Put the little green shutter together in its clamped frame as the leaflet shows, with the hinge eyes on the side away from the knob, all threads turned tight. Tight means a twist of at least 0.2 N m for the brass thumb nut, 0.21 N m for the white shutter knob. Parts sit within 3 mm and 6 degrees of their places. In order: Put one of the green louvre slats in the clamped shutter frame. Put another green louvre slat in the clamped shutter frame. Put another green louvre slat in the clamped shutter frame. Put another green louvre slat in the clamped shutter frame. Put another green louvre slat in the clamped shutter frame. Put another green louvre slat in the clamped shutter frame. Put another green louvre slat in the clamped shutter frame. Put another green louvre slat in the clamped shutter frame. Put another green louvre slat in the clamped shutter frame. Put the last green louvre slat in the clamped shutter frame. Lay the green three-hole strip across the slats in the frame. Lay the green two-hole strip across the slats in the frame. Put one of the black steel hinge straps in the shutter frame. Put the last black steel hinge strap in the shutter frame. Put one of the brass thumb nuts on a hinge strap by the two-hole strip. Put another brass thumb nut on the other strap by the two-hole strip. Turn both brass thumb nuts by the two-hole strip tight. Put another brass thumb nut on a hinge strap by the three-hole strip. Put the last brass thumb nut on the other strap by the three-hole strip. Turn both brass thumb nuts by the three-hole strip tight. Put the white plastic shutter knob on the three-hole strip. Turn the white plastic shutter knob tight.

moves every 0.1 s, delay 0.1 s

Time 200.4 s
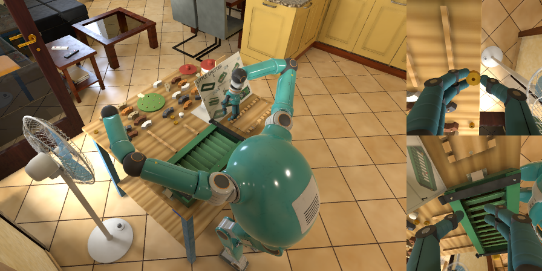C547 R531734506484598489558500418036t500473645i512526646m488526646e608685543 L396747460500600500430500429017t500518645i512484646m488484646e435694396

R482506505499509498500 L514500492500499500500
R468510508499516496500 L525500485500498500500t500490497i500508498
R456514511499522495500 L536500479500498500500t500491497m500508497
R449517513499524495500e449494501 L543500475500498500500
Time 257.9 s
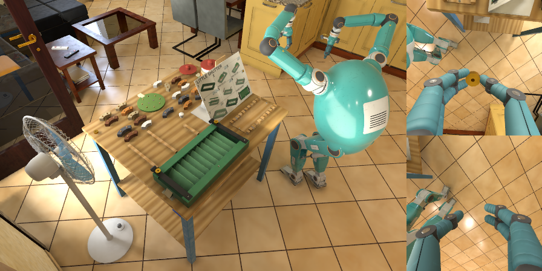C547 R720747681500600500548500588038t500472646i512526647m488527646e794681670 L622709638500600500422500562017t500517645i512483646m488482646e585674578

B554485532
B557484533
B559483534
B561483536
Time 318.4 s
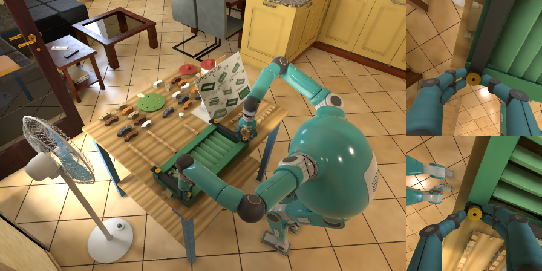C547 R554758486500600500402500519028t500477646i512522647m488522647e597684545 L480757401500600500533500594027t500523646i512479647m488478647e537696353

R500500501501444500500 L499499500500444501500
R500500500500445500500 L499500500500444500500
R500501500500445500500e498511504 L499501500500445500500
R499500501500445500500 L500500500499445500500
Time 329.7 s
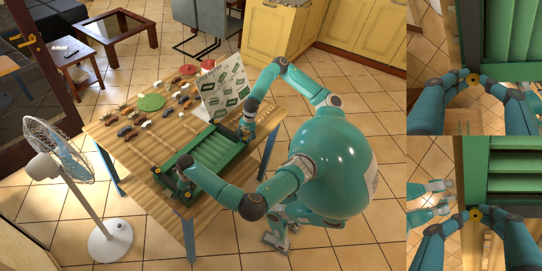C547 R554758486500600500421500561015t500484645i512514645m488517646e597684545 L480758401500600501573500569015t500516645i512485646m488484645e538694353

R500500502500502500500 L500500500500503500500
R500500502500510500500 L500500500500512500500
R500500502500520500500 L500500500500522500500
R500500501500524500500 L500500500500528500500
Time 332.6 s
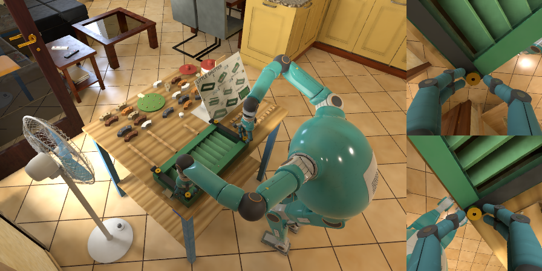C547 R554757486500600500466500594034t500474645i512525646m488525646e598680543 L480757401500600500599500512034t500526645i512475646m488475646e538694353

R500476500 L500476500t500501500
R500478500 L500479500
R500485500 L500485500
R500492500 L500492500
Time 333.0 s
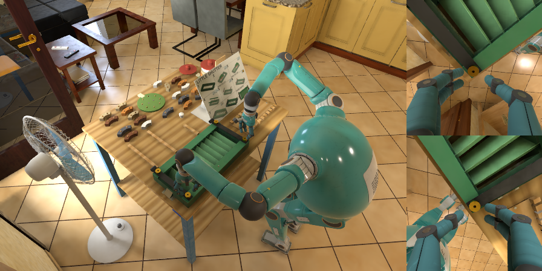C547 R554748486500600500466500594037t500472646i512526647m488526647e600676543 L480748401500600501599500512037t500528645i512473647m488473647e538693353

hold
hold
hold
B504499496
B514494486
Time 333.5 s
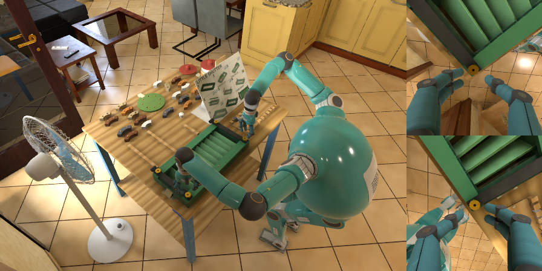C547 R554747486500600500466500594037t500472646i512526647m488526647e600675543 L480746401500600500599500512037t500528645i512473647m488473647e538693353

L499501501 B529488472
B542483460
B549480452
R499501502 B550479451
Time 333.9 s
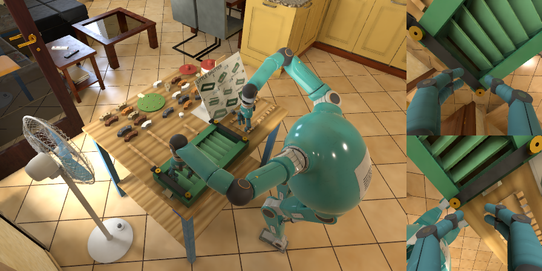C547 R551746502500600500473500596037t500472646i512526647m488526647e602675556 L471746423500600501600500505037t500528645i512473647m488473647e525693371

B546481455
B537485464
B523490476
B509496491
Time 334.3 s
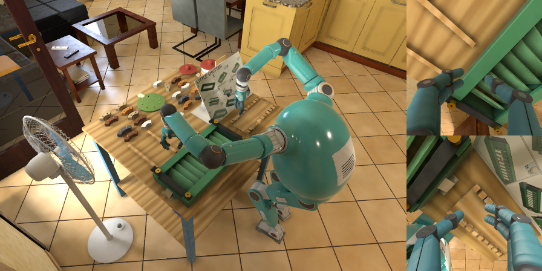C547 R549747534501600500486501599037t500472646i512526647m488526647e606675579 L459747466500600500600500491037t500528645i512473647m488473647e506694407

hold
hold
hold
hold
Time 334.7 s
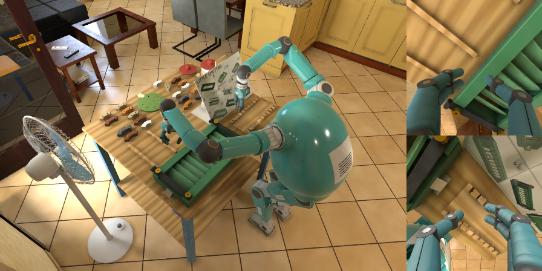C547 R549747536500600500487500599037t500472646i512526647m488526647e607675582 L458746470500600501599500490037t500528645i512473647m488473647e504693411

hold
hold
L500500501500498500500t500501500i500499500m500499500
L500500509500490500500t500504500i500497500m500497500
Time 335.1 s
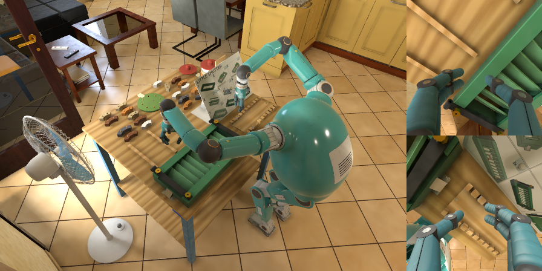C547 R549747537500600500488500599037t500472646i512526647m488526647e607675582 L458746470500600500599500490037t500528645i512473647m488473647e504693411

L501501519500479500500
L502502532500467500500
L503503543499457500500t500501500
L503503550499452500500i500499500e476533544
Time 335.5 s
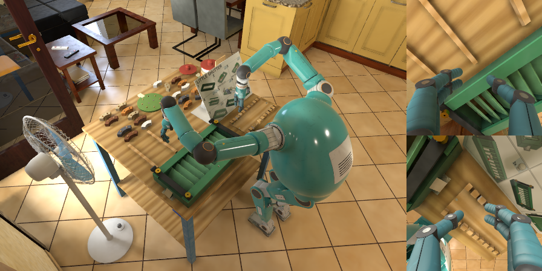C547 R549747537500600500488500599037t500472646i512526647m488526647e607675582 L459747478500600501598500520043t500531645i512471647m488471647e498703416

Re500502501 L503502553499451501500e483513545
Re500500501 L504502553500450501500e487502544
L504502552500450501500e490499544
L503503552500450501500e493499546
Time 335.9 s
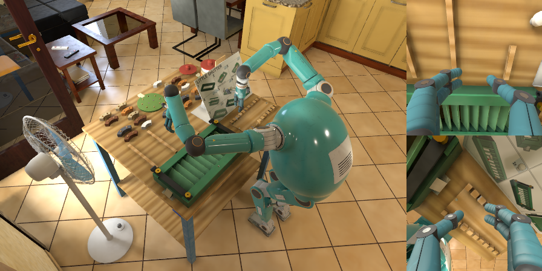C547 R549747537500600500488500599037t500472646i512526647m488526647e607676582 L460748501500600500560500580044t500531645i512470647m488470647e489712435

L503503553500450501500e496496548
L504502553500450501500e500495547
L504502552500450501500e503499550
L503506549500450501500
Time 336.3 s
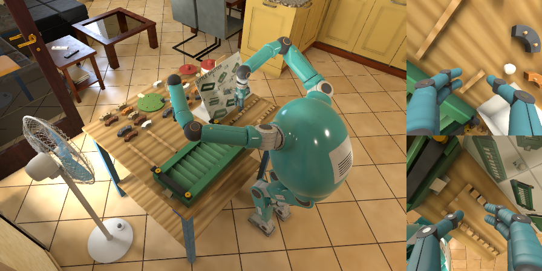C547 R549747537501600500488500599037t500472646i512526647m488526647e607676582 L462749524500600499490501599044t500531645i512470647m488470647e488710456

L503511544501451501500
L502517535501460501500
L501524527500471500500
L501522518500483500500
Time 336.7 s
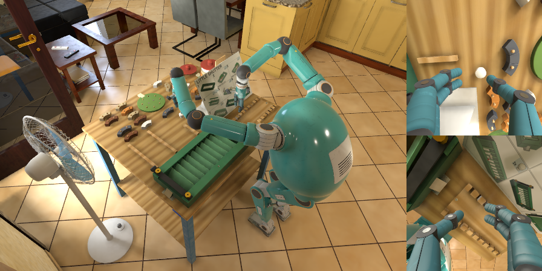C547 R549747537500600500488500599037t500472646i512526647m488526647e607676582 L463754543500600500429500570044t500531645i512470647m488470647e491712475

L501516511
L500508505
hold
hold
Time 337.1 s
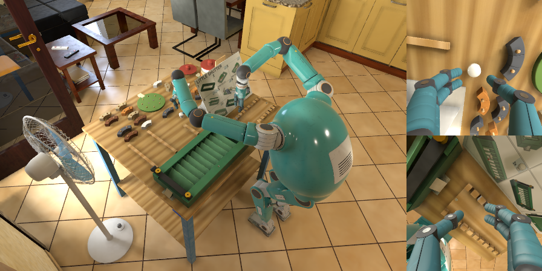C547 R549747537500600500488500599037t500472646i512526647m488526647e607676582 L463761548500600499419501558044t500531645i512470647m488470647e492716481

hold
hold
L500506500
L500514500
L501520500
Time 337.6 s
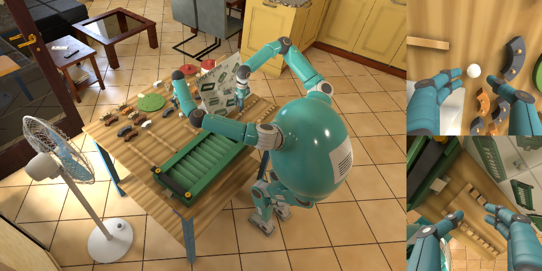C547 R549747537500600500488500599037t500472646i512526647m488526647e607676582 L463763548500600500419500559044t500531645i512470647m488470647e492716481

L501521500
L500517500
L500511500t500496500i500504500m500504500
Lt500492500i500507500m500507500
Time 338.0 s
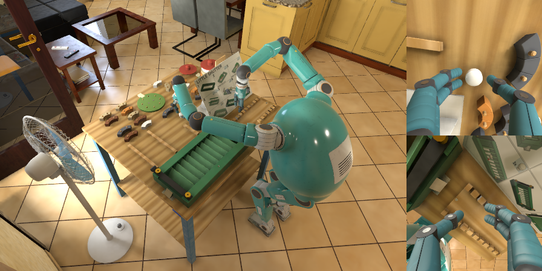C547 R549747537500600500488500599037t500472646i512526647m488526647e607676582 L463770548500600500419500559044t500531645i512470647m488470647e492720480

Lt500492498i500506499m500506499
Lt500498500i500503500m500503500
L499500500t500496500i500505500m500505500
Lt500497501
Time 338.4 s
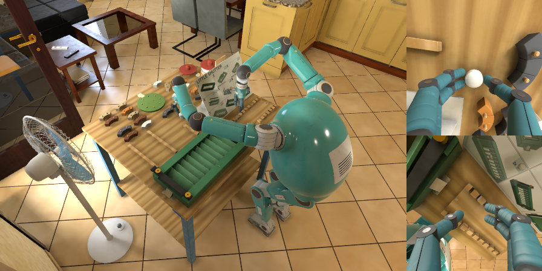C547 R549747537500600500488500599037t500472646i512526647m488526647e607676582 L464771548500600500419500559031t500524645i512476646m488476646e492721480

Lt500496500i500504500
Lt500490497i500508498m500508498
Lt500481492i500515495m500515495
Lt500479491i500517494m500516494
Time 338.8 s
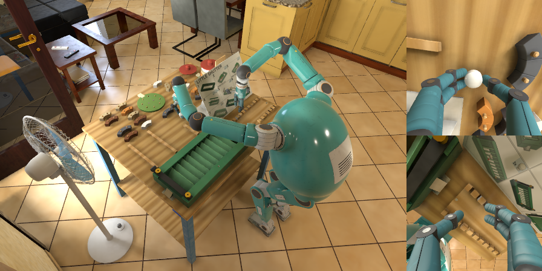C547 R549747537500600500488500599037t500472646i512526647m488526647e607676582 L463771548500600500419500559024t500521645i512480647m488480647e492721480

Lt500482493i500515495
L500499500t500485495i500513496m500513496
L500494500t500486495i500512496m500512496
L500487500t500487496i500511497m500511497
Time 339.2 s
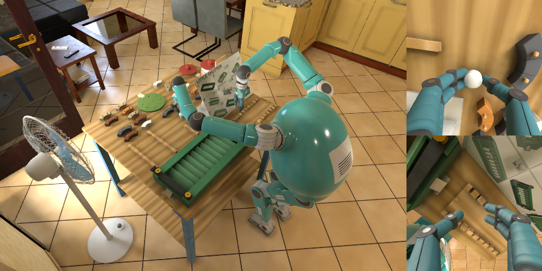C547 R549747537500600500488500599037t500472646i512526647m488526647e607676582 L463771548500600500419500559022t500520645i512480646m488481646e492721480

L500477500t500488496i500510497m500510497
L500469500500499500500t500489496m500509497
L501465500500494500500t500490496i500509497m500508497
L502466497500489500500t500491497i500508498m500507498
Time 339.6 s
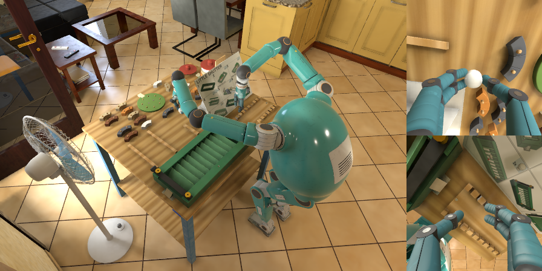C547 R549747537500600500488500599037t500472646i512526647m488526647e607676582 L463760548500600500418500557023t500520645i512480646m488481646e492716480

L506473486500482500500i500507498
L510482474500477501500e491489468
L514491462500475500500e489491454
L518496455500474499500e491493446
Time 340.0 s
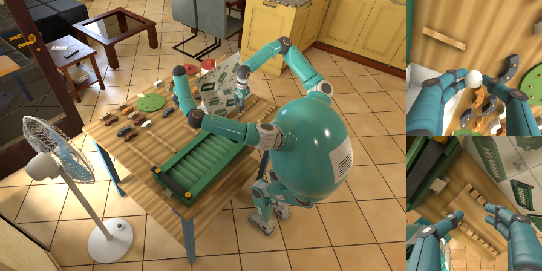C547 R549747537500600500488500599037t500472646i512526647m488526647e607676582 L466750541499600500405499532023t500521645i512480647m488481646e490710474

L520499451499474499500e494496446
L521498451499474500500
L521499451500474499500t500492498
L520499451500474499500
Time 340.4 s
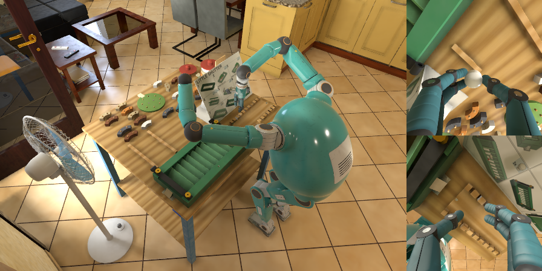C547 R549747537500600500488500599037t500472646i512526647m488526647e607676582 L475749520499600500400499493023t500521645i512480647m488481647e488708451

L520498451500474499500
L520498451500474499500
L520498451499474499500t500492497i500506498m500505498
L520499451499474499500t500493497
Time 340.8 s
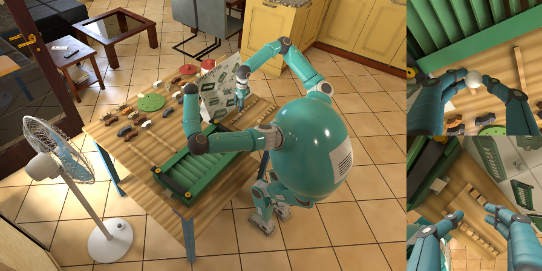C547 R549747537500600500488500599037t500472646i512526647m488526647e607676582 L484748498499600500411499455023t500521645i512480647m488481646e493702427

L520498452500475499500t500494498i500505499m500504499
L520498452500475499500t500493498i500506498m500505499
L520498452500474499500t500490497i500508498m500507498e543479457
L519498455500475500500e544483462
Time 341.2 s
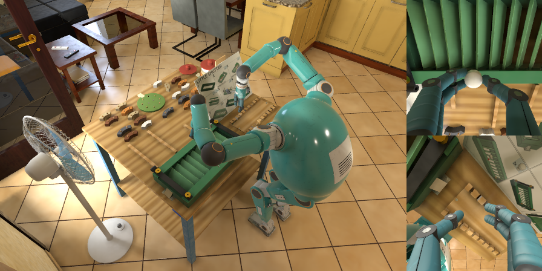C547 R549747537500600500488500599037t500472646i512526647m488526647e607676582 L492747477500600500434500425024t500521645i512480647m488480647e507692406

L515498465500480500500
L510499477499486499500t500492497
L504500489499492499500i500507498m500506498
Lt500493498i500506498
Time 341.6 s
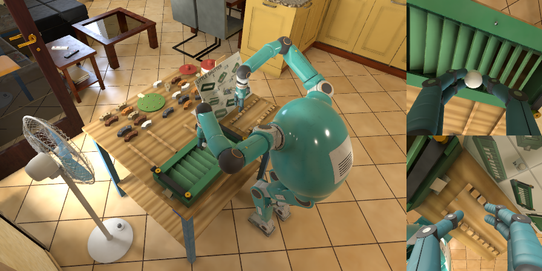C547 R549747537500600500488500599037t500472646i512526647m488526647e607676582 L498747464500600500457500410023t500521645i512480647m488481647e523686394

hold
L500500500
hold
hold
hold
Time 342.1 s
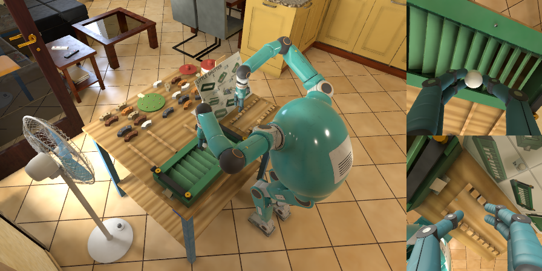C547 R549747537500600500488500599037t500472646i512526647m488526647e607676582 L498747464500600500458500409024t500521645i512480647m488481646e524686393

L500500499
hold
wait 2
B496498504
B485492516
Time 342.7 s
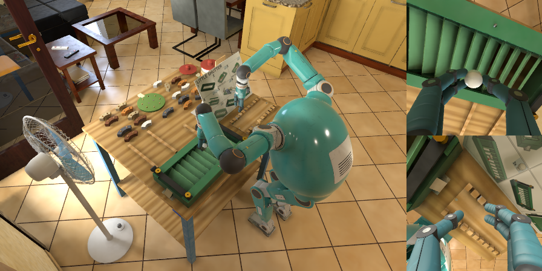C547 R549747537500600500488500599037t500472646i512526647m488526647e607676582 L498747463500600500458500409024t500521645i512480647m488481646e524686393

B472485530
B464480538
B465481537
B476487526
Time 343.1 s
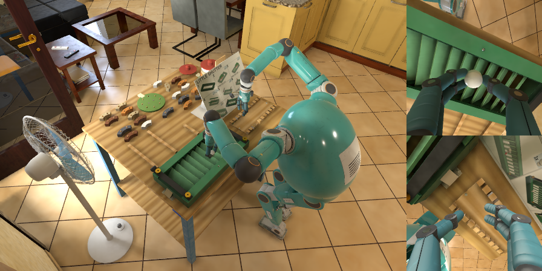C547 R556747527501600500480500598037t500472646i512526647m488526647e610676576 L510747449500600500465500406024t500521645i512480647m488481646e542686382

hold
hold
hold
Lm500505499
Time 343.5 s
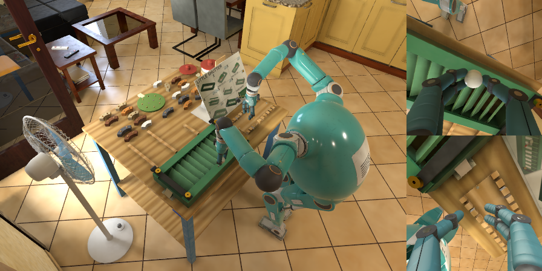C547 R560747521500600500475500597037t500472646i512526647m488526647e612676573 L518747442500600500469500405024t500521645i512480647m488481646e553686375

hold
hold
hold
Lt500493498
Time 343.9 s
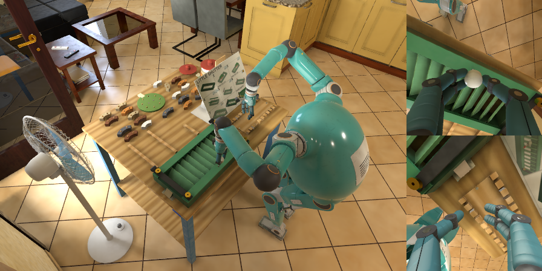C547 R560747521500600500476500597037t500472646i512526647m488526647e611676573 L518747442500600500469500405024t500521645i512480647m488481647e552686376

Lt500494498i500505498m500504499
hold
L499501500500499500500
L494503501500497500500t500493497i500506498m500505498
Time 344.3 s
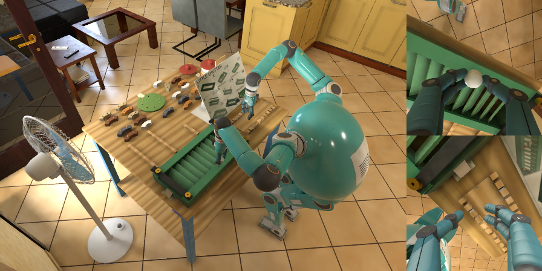C547 R560747521500600500476500597037t500472646i512526647m488526647e612676573 L518747442500600500469500405024t500521645i512480646m488480647e552686376

L490506502500495500500t500492497
L485509503500492500500i500507498m500506498
L484510504500490500500t500490497i500509498m500508498
L488508503500492500500t500488496i500510497m500509497
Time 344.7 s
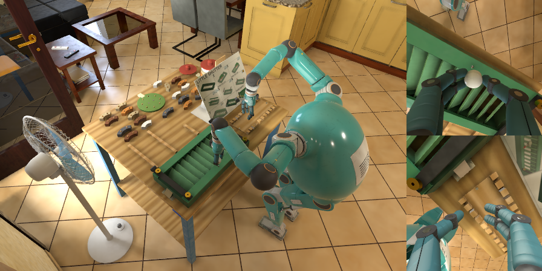C547 R560747521500600500476500597037t500472646i512526647m488526647e612676573 L514749443500600500476500403023t500521645i512480646m488481646e549686377

L494505502500495501500
L497502501t500489496i500509497
L499501500500499500500m500508498
hold
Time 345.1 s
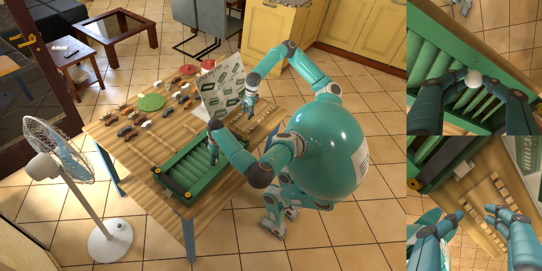C547 R560747521500600500476500597037t500472646i512526647m488526647e612676573 L510752444500600500485500401023t500521645i512480646m488481646e547687379

Lt500490497i500508497m500507498
hold
Lt500491497
hold
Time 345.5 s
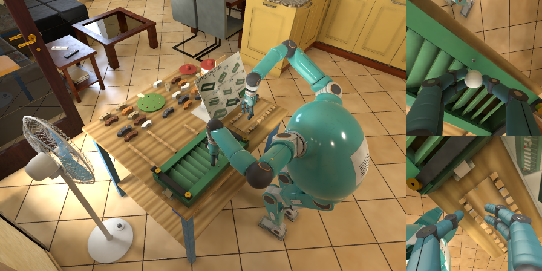C547 R560747521500600500476500597037t500472646i512526647m488526647e612676573 L510752444500600500485500401023t500521645i512480646m488481647e547687379

Li500507498
hold
hold
L500499500
L500499501
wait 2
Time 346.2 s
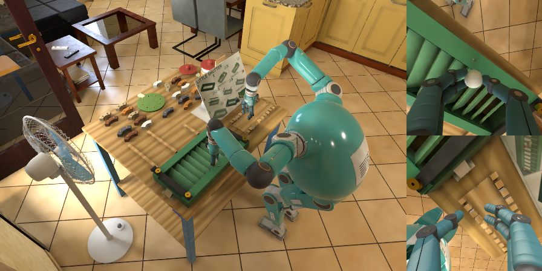C547 R560747521500600500476500597037t500472646i512526647m488526647e612676573 L510752444500600500485500401023t500521645i512480646m488481647e547687379

L503501500
L507503499
L511504498
L513505498
